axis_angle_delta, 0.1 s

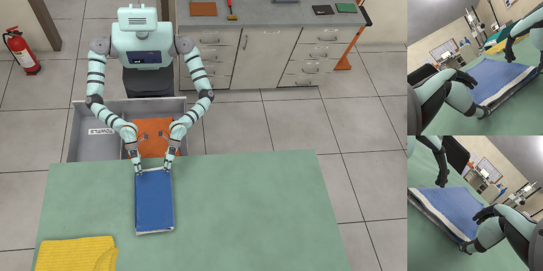R 734 -40 871, 30 10 -95, 95 8 30, 55, tips 13 6 104, 18 73 105, 3 73 105. L 728 88 873, 30 -34 -89, -94 3 -33, 55, tips 13 -6 105, 18 -73 105, 3 -73 105. Base. Camera 1347 145 2289, -48 10 -87, 9 99 6

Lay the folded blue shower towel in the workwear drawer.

right position: 0.7 0.0 -1.1; rotation: -0.06 0.99 -0.16 0.6; gripper: 5.6; thumb: 0.0 -0.1 0.0; index: 0.0 0.1 0.0; middle: 0.0 0.0 0.0
left position: 0.8 -0.1 -1.2; rotation: -0.01 1.00 0.00 1.1; gripper: 5.6; thumb: 0.0 0.1 0.0; index: 0.0 -0.1 0.0; middle: 0.0 -0.1 0.0
